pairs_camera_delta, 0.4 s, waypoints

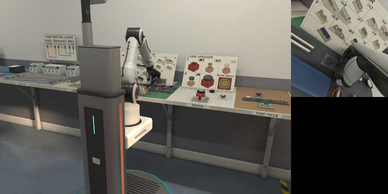R 48 -98 2020, 1 95 31, 39 -29 87, 16, tips 24 39 154, 25 90 156, 9 61 102, -14 57 91, -30 56 82. Base. Camera 493, 0 -96 -29

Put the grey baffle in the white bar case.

position x=-13 y=-27 z=-31 grip=-4 thumb thumb_x=+1 thumb_y=+3 thumb_z=+0 index index_x=+0 index_y=-3 index_z=+0 middle middle_x=+0 middle_y=+0 middle_z=-5 ring ring_x=+0 ring_y=+1 ring_z=-5 little little_x=+0 little_y=+2 little_z=-5 | base forward=+0 left=+0 turn_left=+0.0
